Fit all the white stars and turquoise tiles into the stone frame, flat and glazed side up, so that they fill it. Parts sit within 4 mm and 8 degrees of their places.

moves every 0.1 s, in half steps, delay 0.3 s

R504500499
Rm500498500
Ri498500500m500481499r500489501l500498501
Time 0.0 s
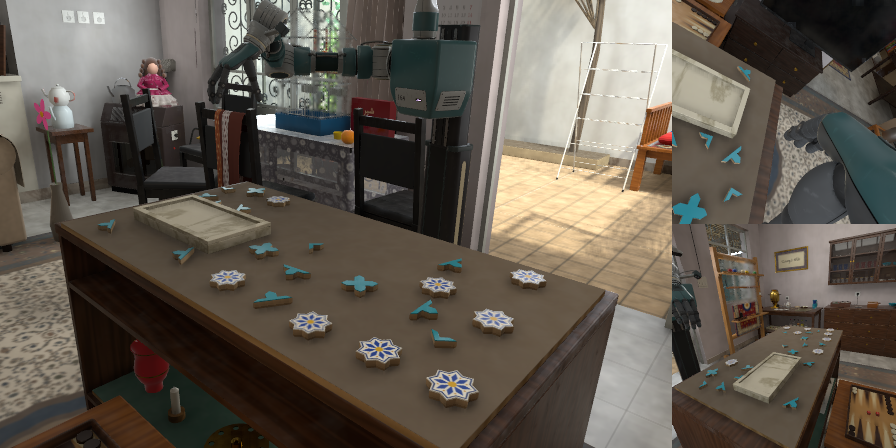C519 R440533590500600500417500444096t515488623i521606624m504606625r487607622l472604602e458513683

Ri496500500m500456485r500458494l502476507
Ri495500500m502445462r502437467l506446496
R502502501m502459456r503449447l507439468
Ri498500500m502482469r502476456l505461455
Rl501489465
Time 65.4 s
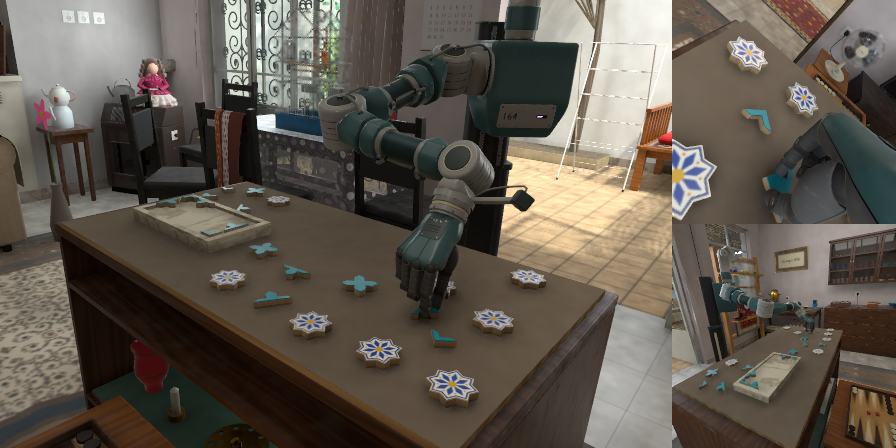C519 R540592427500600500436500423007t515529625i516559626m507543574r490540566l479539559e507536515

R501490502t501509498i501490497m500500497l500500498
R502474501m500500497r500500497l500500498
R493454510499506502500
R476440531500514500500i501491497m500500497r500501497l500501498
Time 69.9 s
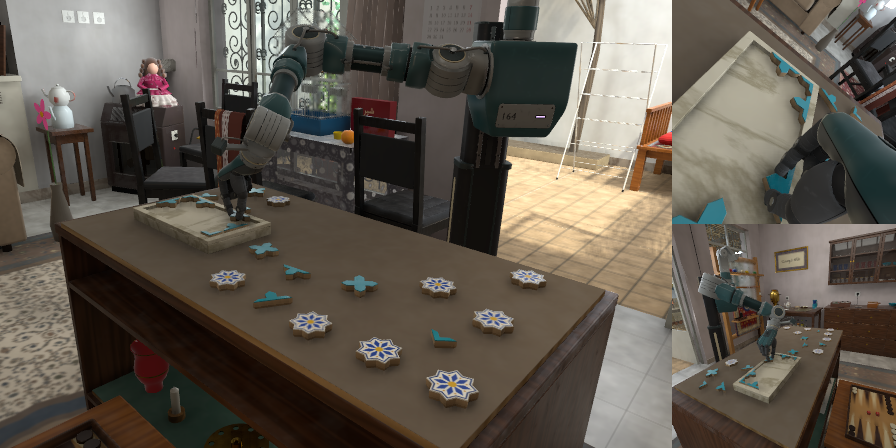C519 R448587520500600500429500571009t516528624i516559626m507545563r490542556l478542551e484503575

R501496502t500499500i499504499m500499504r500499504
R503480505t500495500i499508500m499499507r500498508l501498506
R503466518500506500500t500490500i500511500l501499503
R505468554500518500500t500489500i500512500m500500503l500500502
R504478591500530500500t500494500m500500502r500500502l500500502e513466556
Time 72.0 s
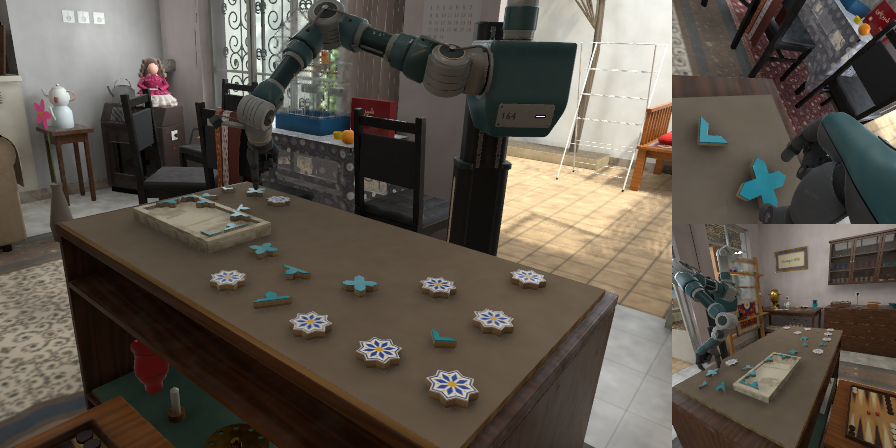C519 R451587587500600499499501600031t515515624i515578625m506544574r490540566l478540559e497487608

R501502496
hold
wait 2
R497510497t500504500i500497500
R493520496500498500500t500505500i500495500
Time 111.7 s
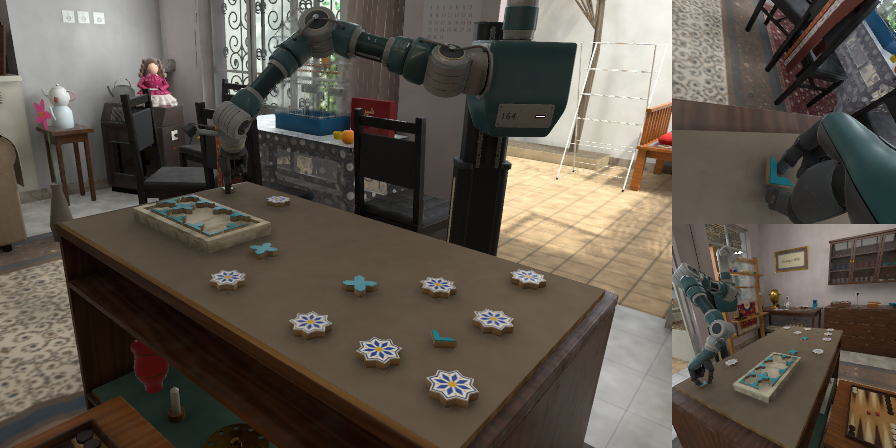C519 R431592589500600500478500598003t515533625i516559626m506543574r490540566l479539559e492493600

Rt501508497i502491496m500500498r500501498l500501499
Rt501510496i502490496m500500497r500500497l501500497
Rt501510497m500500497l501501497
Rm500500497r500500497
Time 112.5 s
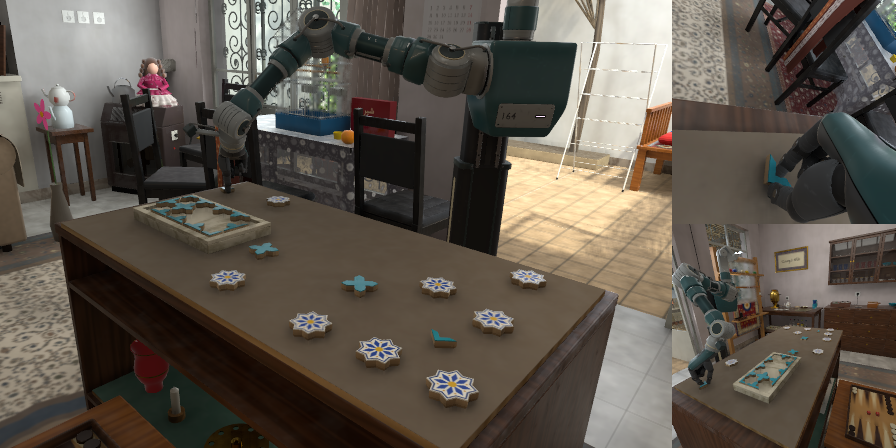C519 R431592589500600500478500598000t515536624i517555626m506544570r490540562l479540556e492493600

R510446480500486500500t502509497m500500497r500501497l500501498e515476519
R519440458500472500500e520468523
R528454433500454500500m500500497r500501498l500501498e516470515
R536478413502438501500e511476505
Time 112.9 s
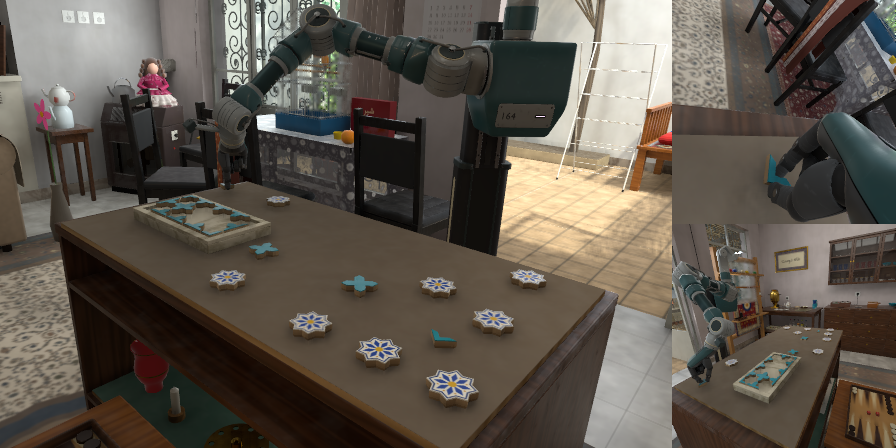C519 R431587589500600500477500597000t515537624i517555626m506544567r490540559l479540554e494489603

R540496401502432501500e506486500
R540500399500432500500m500501499r499501499l500501499e503490497
R542500402498432499500e501492496
R541502404500430500500e499496496
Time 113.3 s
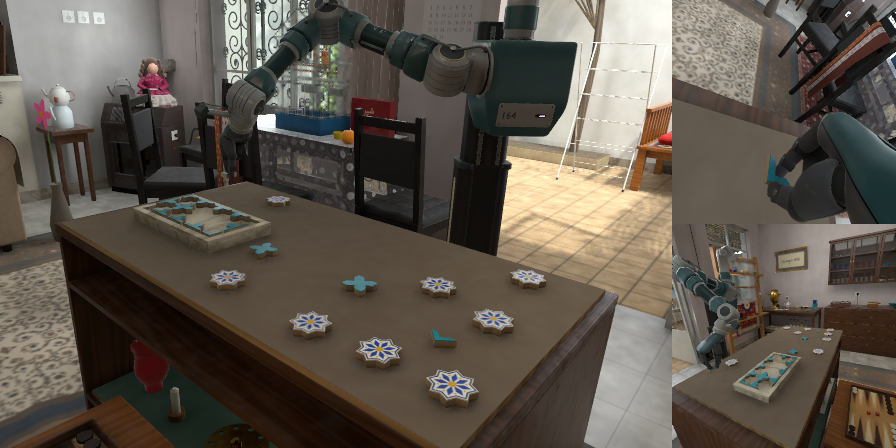C519 R437579574500600500443500582000t516537624i517555626m506544564r490541557l478541552e497483605

R542502402500430500500e496500493
R542502402500432500500e495502490
R542500402498432499500e493504488
R541502404498432499500e493506489
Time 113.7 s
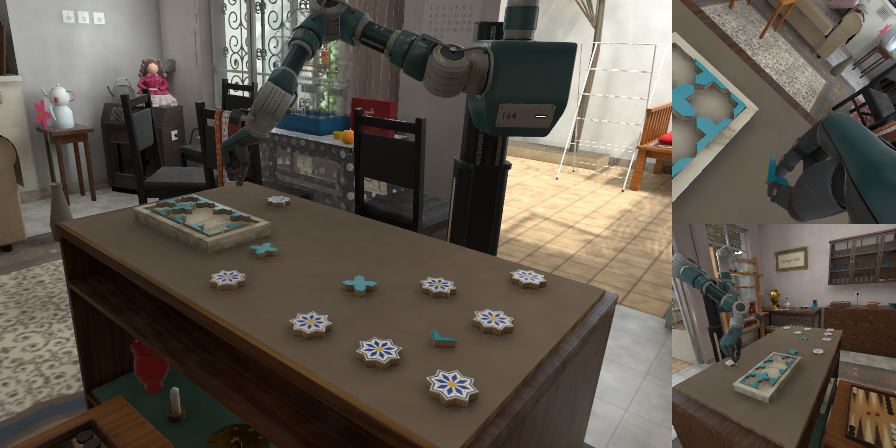C519 R444579556500600501413500550000t516537624i517555626m506545563r490542556l478542551e497482604

R539502403498432499500e490508485
R540504408500434500500e489508482
R535506417499442502500
R529510431498452501500
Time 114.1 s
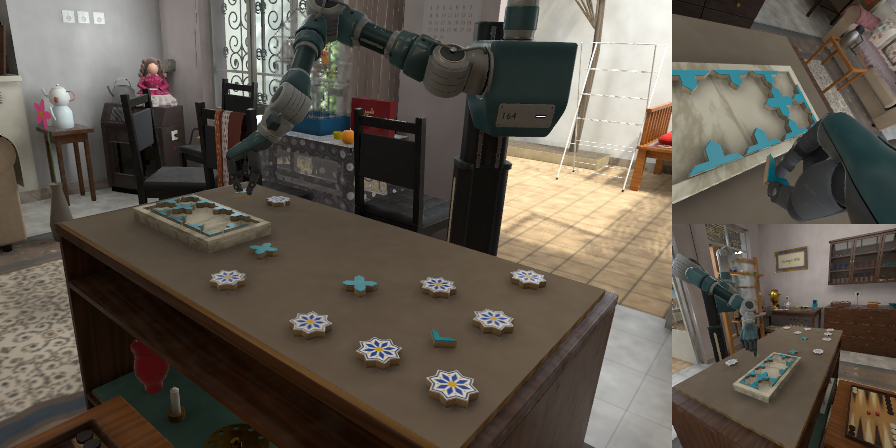C519 R453579532500600501400500495000t516537624i517555626m506545563r490542556l478542551e495484600

R520514452498466499500
R514518473498480499500
R508514488500490500500
hold
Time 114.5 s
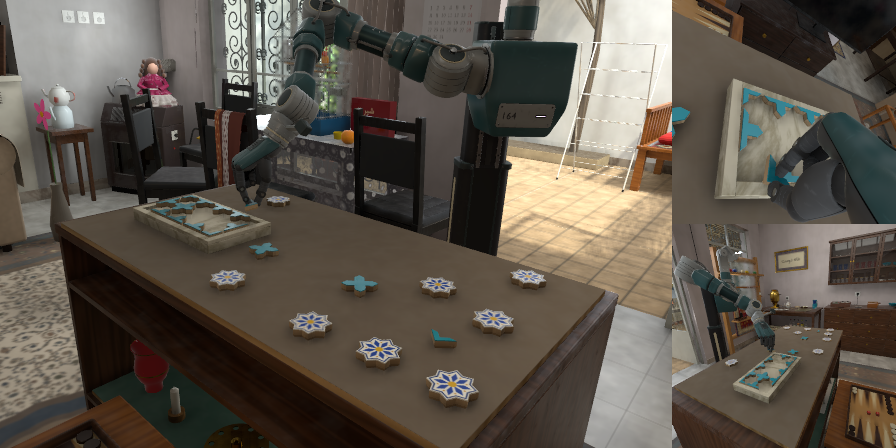C519 R460580515500600500410500456000t516537624i517555625m506545563r490542556l478542551e492486595

hold
hold
hold
hold
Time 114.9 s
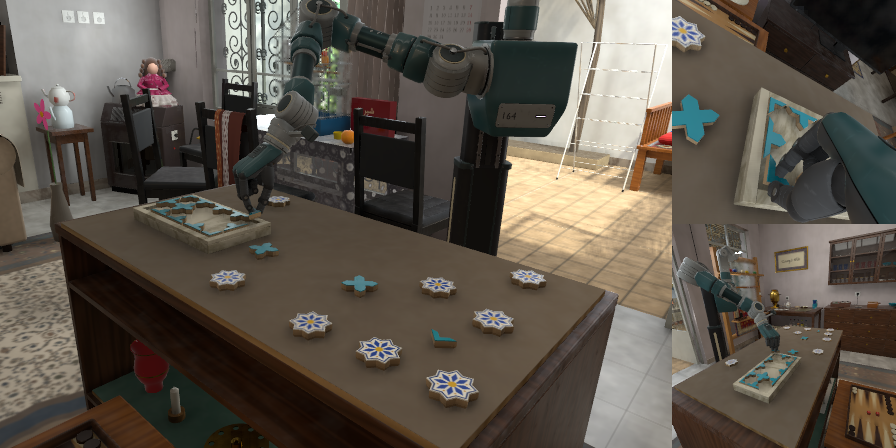C519 R461582513500600500413500450000t516538624i517555625m506545563r490542556l478542551e491487594

R501502502
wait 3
R501504502500494500500
R501508502500488500500
R499514502500490500500
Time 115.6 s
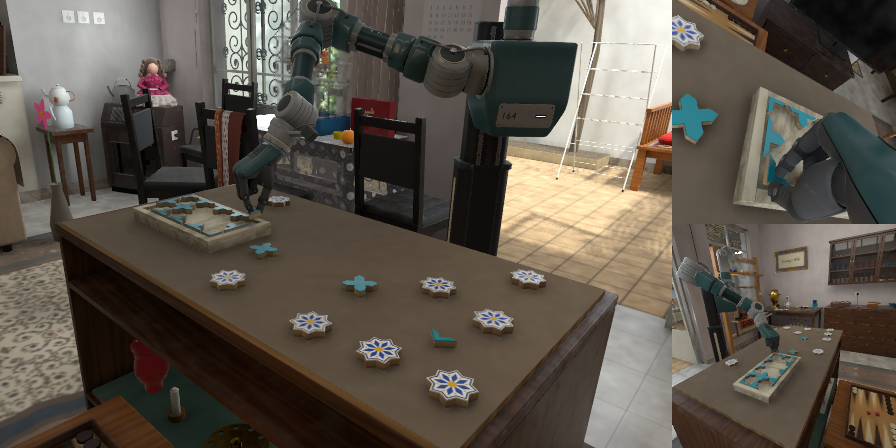C519 R461582513500600500413500450000t516538624i517554625m506545563r490542556l478542551e492487594

R502516501
R502514501
R502508501
R502504501
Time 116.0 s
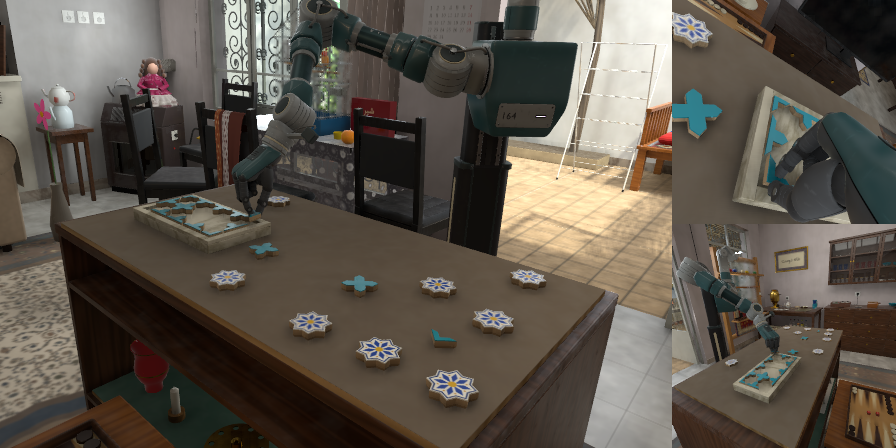C519 R460585514500600501416500445000t516538624i517554625m506545563r490542556l478542551e491487594

hold
hold
R502502499t501504499i500496499
R502504499500498500500t500499500i500501500
hold
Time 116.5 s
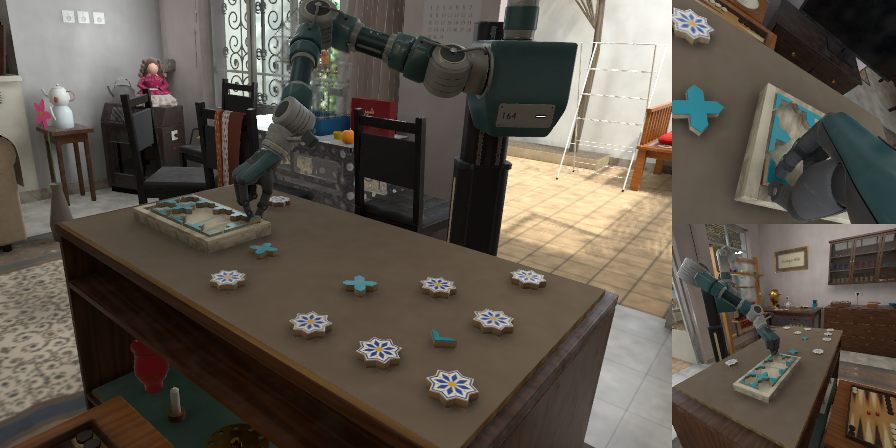C519 R460585514500600501416500445000t516538624i517554625m506545563r490542556l478542551e491488593

Rt500498500i500501500
Rt500498500i500502500
Rt500497500i500503500
Rt500497500i499504500
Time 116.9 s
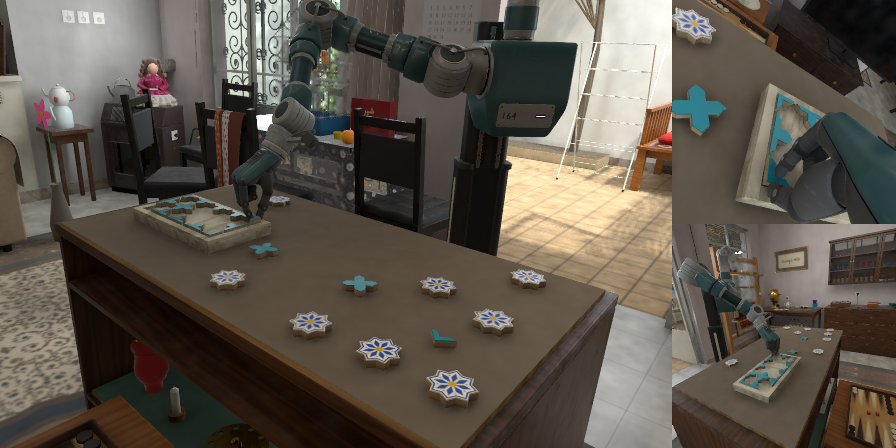C519 R460586513500600500417500444000t516536624i517556626m506545563r490542556l478542551e491488593

hold
Ri499503500m500500502r500500502l500499501
R504498499t500498500i499504500m500500504r500499506l501498505
R504484499t500492500i499509500m500497506l500498504
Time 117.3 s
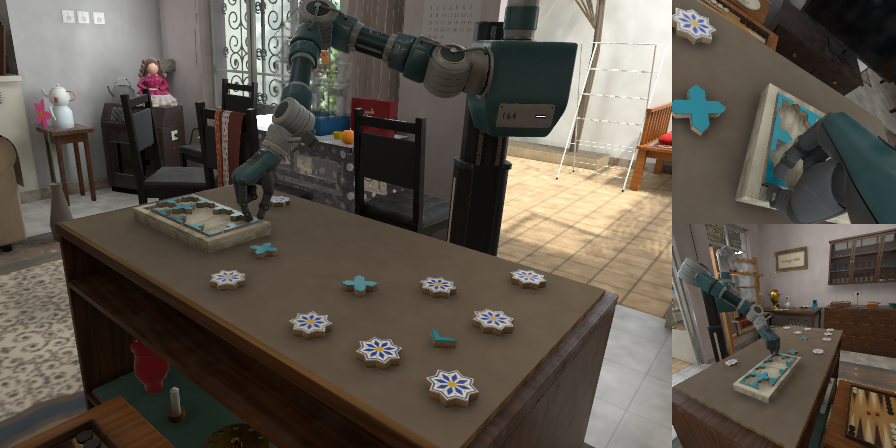C519 R460586513500600501417500444004t515533624i516559625m506545563r490542556l478542551e491488593

R511472493500498500500t500487500i500513500m500499507r500499503l501498504
R530474469t500485500i500515500m500501504r500500502l501498503
R552484443500496500500m500501504r500500502l501499503e487520480
R569494420500494500500m500500503
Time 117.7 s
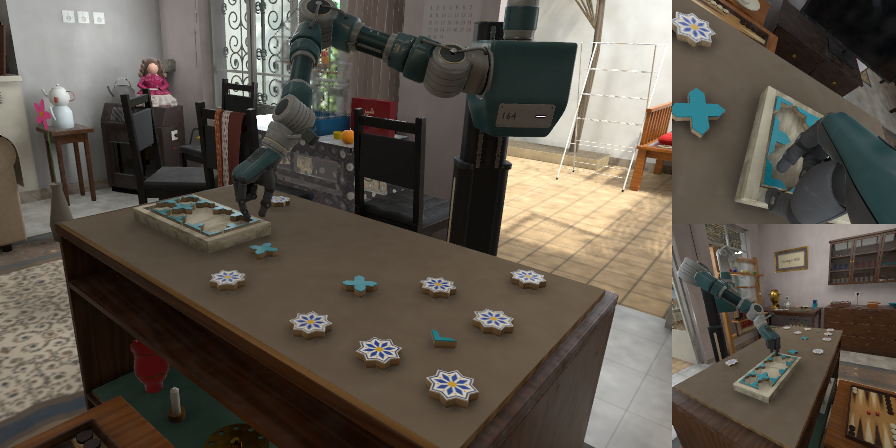C519 R460583513500600501417500444011t515528624i515566626m506543568r490541562l478540555e491487594

R577498408500492500500r500500502
R582502405500492500500r500500502l500500501
R582502405500492500500m500500501
R582502407499494502500l500501501
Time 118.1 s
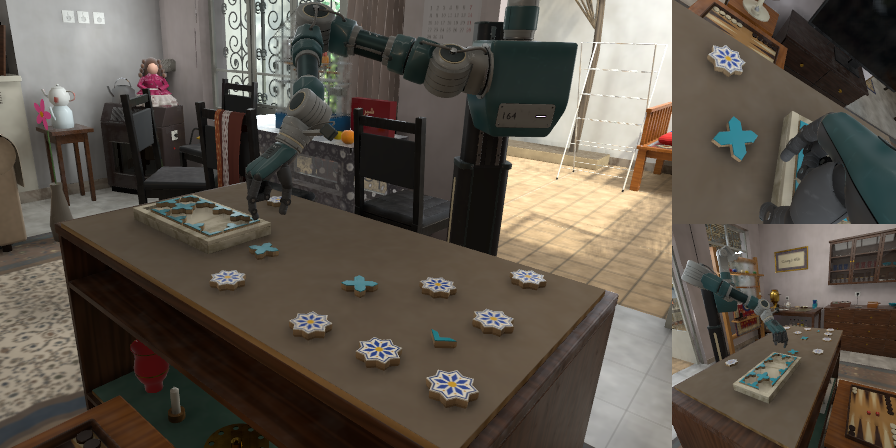C519 R472580500500600500419500441030t515516624i515578626m506544573r490541564l479538558e489490589

R582502407499494502500
R582502407498492499500
R582500407498492499500
R581502409500492500500
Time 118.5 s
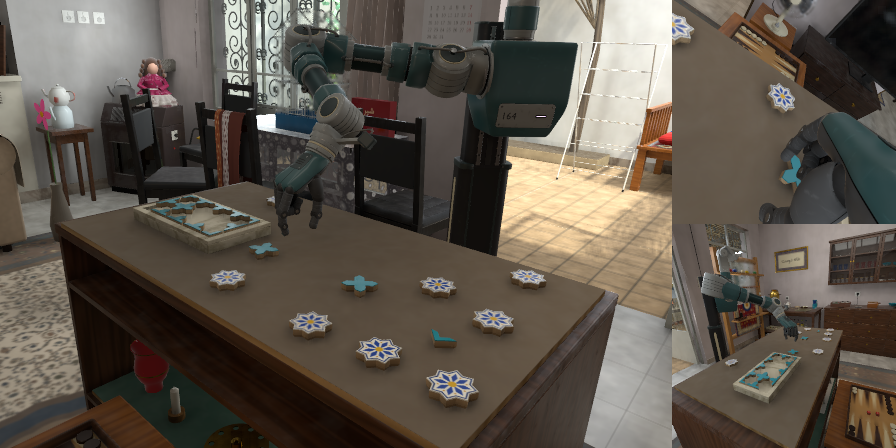C519 R489580480500600501422500437031t515515624i515579626m506543574r490541566l478539559e484503573

R577506414500494500500
R565518428500494500500e526546420
R552526444498496501500
R531528467498498501500
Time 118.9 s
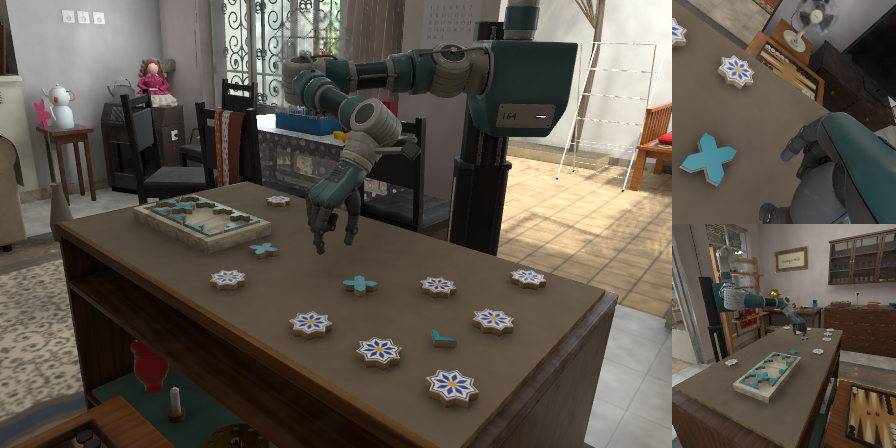C519 R507581457500600501426501433031t515515624i515579626m506543574r490541566l478539559e487523548

R514528487
R504518499
hold
hold
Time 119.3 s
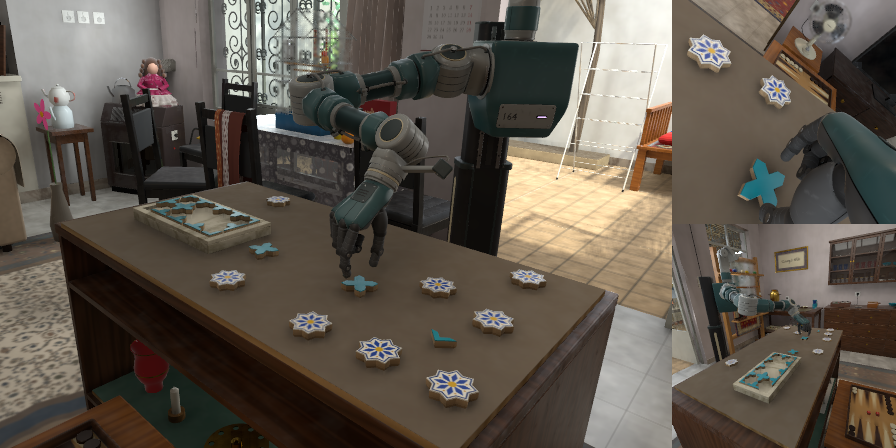C519 R514586449500600500427500431031t515515624i515579626m506543574r490541566l478539559e491528538

hold
R502510501500496500500t500503500i500497500
R502520501t500505500i500495500
R499524502500496500500i500495500
R501520502t500504500i500495500
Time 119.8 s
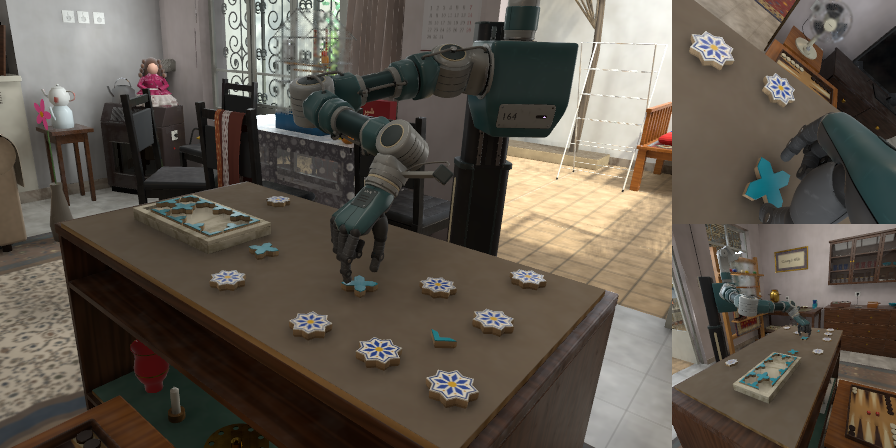C519 R515587449500600500427500431031t515515624i515579626m506543574r490541566l478539559e491529538

R501512502t500503500i500495500
Rt500503500i500495500
Rt500503500i500495500
R501500502t500503500i500494500
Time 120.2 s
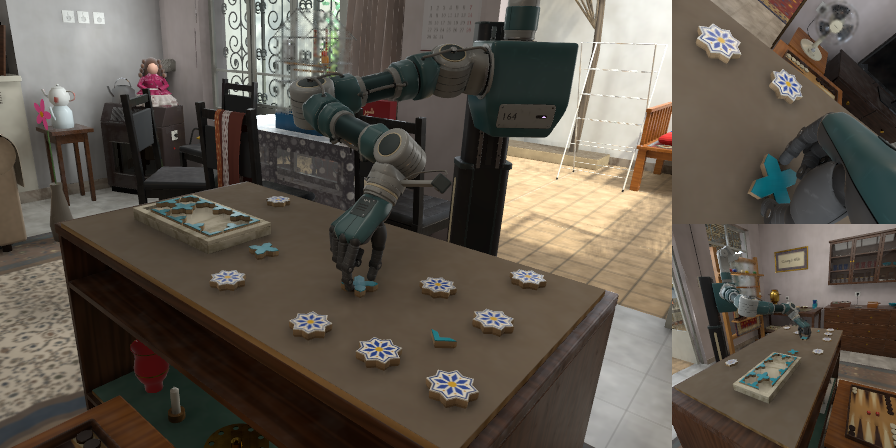C519 R514591449500600500429500429024t515520624i515573626m506543574r490541566l478539559e491529539

Rt500504500i500494500
Rt499500500i500498499
Rt500505499i500494498m500500499
Rt500509498i501490497m500500497r500500497l500500497
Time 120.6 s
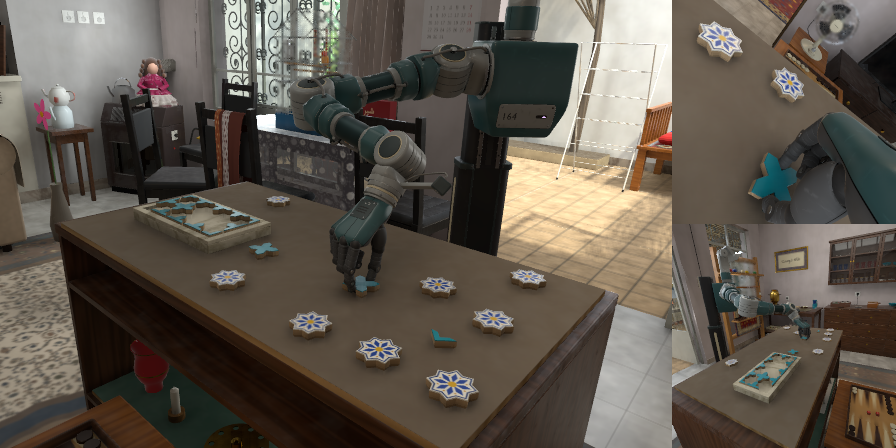C519 R515592449500600500429500429018t515523624i515568626m506543574r490541566l478539559e491530539

Rt501513497i501488497l501500497
Rm500500497r500500497
R501496502m500500497r500500497l501501498
R501482502m500500497l501501498
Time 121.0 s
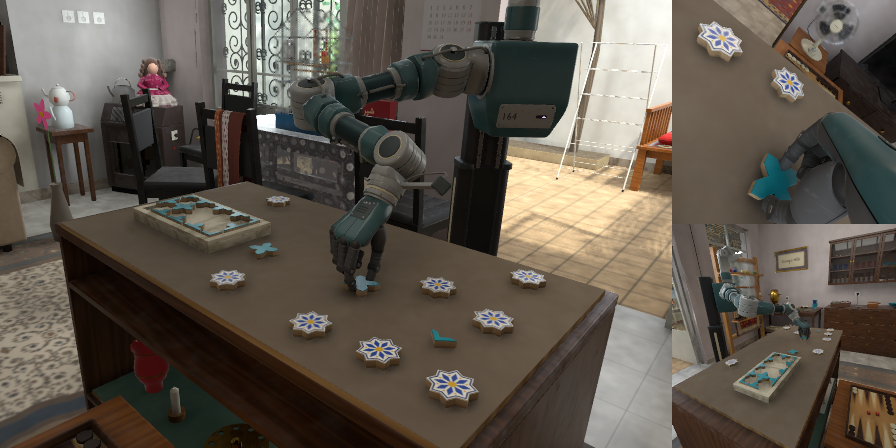C519 R515592449500600500429500429017t515523624i515566625m506544573r490541565l478539559e491530539

R499464504i502488497m500500497r500500497l500500498
R485448516500504500500m500500497r500501497l500500498
R465442533500510500500
R435456556500516500500m500500497r500501497l500501498
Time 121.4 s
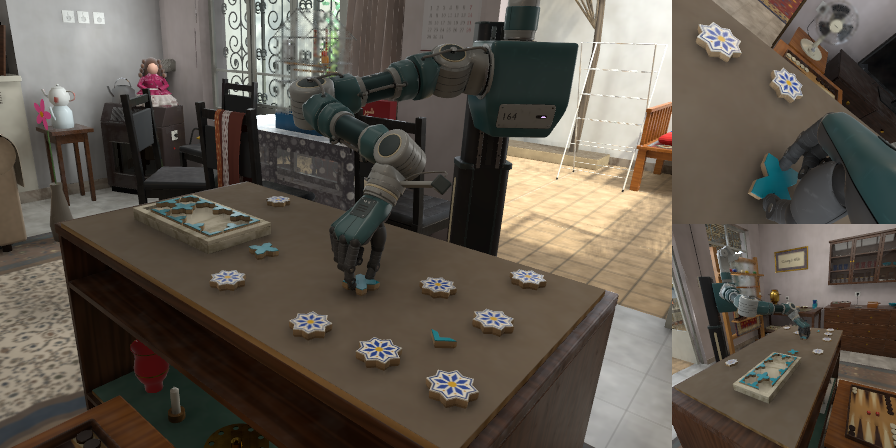C519 R514589449500600500429500429016t515524624i515566625m507544569r490541561l479540555e490528539

R415478575500522500500
R404492584500524500500m500500497r500501498l500501498
R404498584500524500500
R405500582502524501500
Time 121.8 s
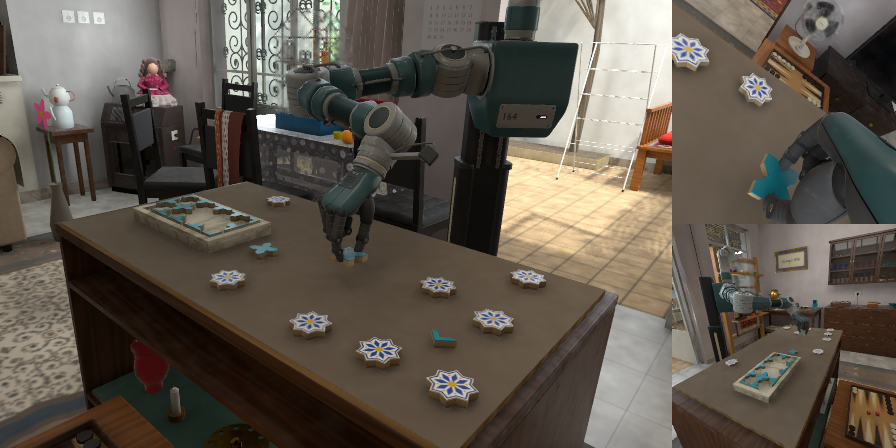C519 R507580455500600500425500434016t515524624i515565625m507544566r490542558l479540553e487523546

R405500582502524501500m500501499
R402500584500524500500
R404500584500524500500
R404500584500524500500
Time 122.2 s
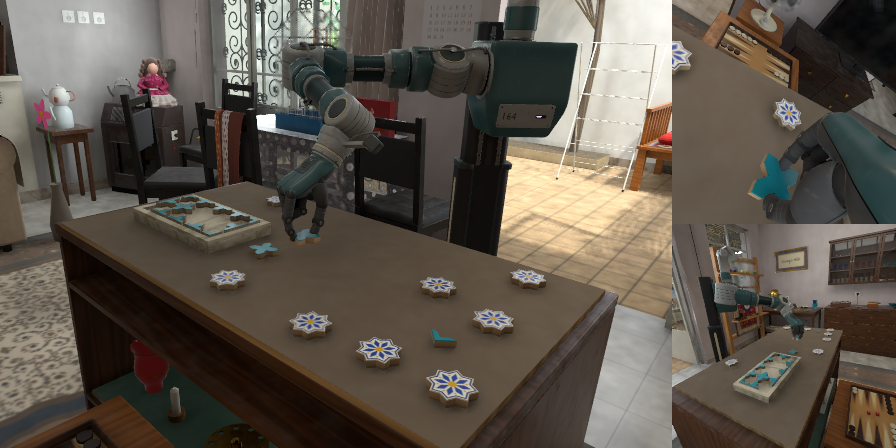C519 R484579475500600500413500450016t515524624i515565625m507544563r490542556l478541551e484508568

R404500584500524500500e511462553
R402500584499524502500
R405500582499524502500
R405500582502524501500
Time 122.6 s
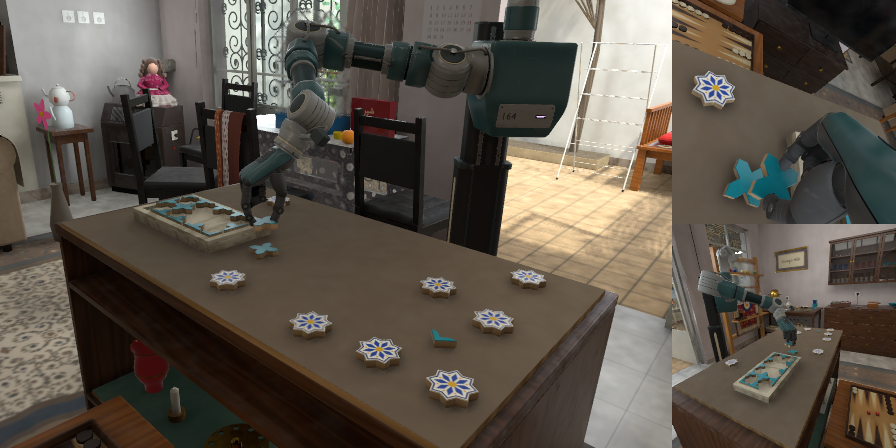C519 R463579493501600500406501466016t515524624i515565625m507545563r490542556l478541551e486497580

R407500581502524501500
R418504572499520502500
R435510558499516502500e503498511
R455514541500512500500e499508504
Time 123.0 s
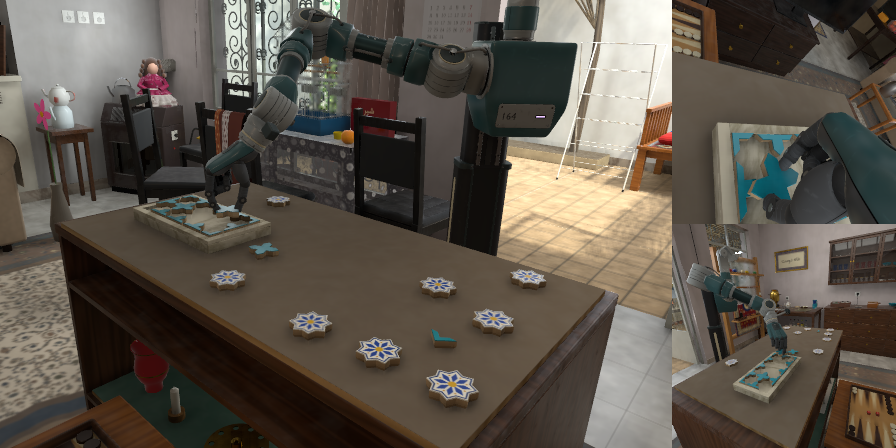C519 R442579510501600500401501483016t515524624i515565625m507545563r490542556l478541551e488492586

R474516524500508500500
R491512510
hold
hold
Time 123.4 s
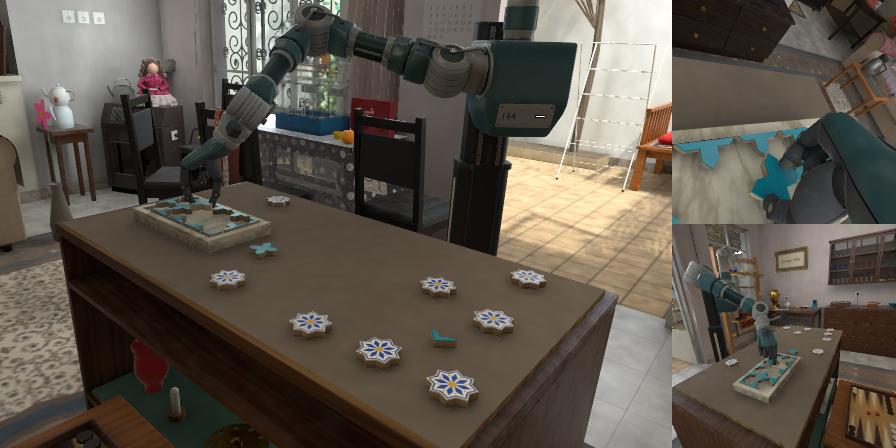C519 R429581521501600500400501494016t515524624i515565625m507545563r490542556l478541551e488492588

hold
R502506501
R502512501
R504518501
